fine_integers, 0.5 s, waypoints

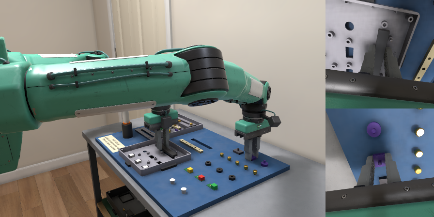R 777 -209 28, 0 0 -100, -100 -3 0, 20. L 570 7 39, 0 -1 -100, 100 3 0, 17. Base. Camera 156 -785 438, 45 85 -28, 87 -48 -5
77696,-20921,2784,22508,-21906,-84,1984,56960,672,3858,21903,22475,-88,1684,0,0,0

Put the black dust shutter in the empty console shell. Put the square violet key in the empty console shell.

77691,-20918,2795,22515,-21913,-69,0,56887,662,3099,21812,22589,88,17,-8,0,0
